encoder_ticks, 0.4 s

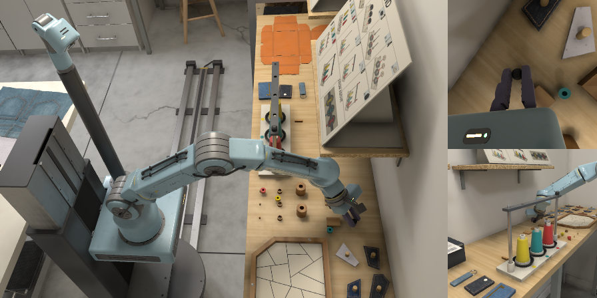R joints 7 45 16 80 -71 46 -111, 755 -45 29, 49 -36 -79, -60 -80 -1, 17. Torso joints 405. Base. Camera 538 -698 1169, -13 63 -77, 99 9 -10
2126,2562,2229,2954,1241,2571,784,17,405,0,0,2048

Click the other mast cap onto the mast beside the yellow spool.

2127,2545,2230,2972,1242,2572,786,0,405,0,0,2048
